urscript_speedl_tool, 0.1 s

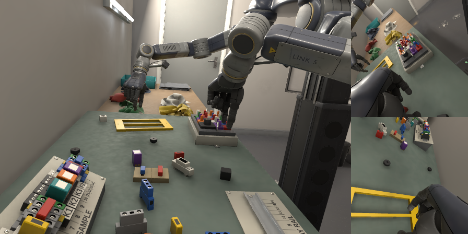R -135 249 991, 1 100 0, -20 0 -98, 26, tips 15 18 125, 15 75 125, 7 44 74, -10 40 66, -21 39 60. L 149 177 620, 0 100 0, 6 0 -100, 21, tips 15 -21 124, 15 -72 126, 6 -43 74, -10 -40 66, -21 -39 60. Base. Camera 1179, 2 28 96, 100 -8 0

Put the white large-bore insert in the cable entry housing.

speedl(in_tool([-0.106, 0.030, 0.009, -0.02, 0.02, 0.75]), a=5) # right
rq_move(186) # right
set_thumb([0.000, 0.000, 0.000]) # right
set_index([0.000, 0.000, 0.000]) # right
set_middle([0.000, 0.000, 0.000]) # right
set_ring([0.000, 0.000, 0.000]) # right
set_little([0.000, 0.000, 0.000]) # right
speedl(in_tool([0.000, 0.000, 0.000, 0.00, 0.00, 0.00]), a=5) # left
rq_move(198) # left
set_thumb([0.000, 0.000, 0.000]) # left
set_index([0.000, 0.000, 0.000]) # left
set_middle([0.000, 0.000, 0.000]) # left
set_ring([0.000, 0.000, 0.000]) # left
set_little([0.000, 0.000, 0.000]) # left
set_base([0.000, 0.000, 0.00])
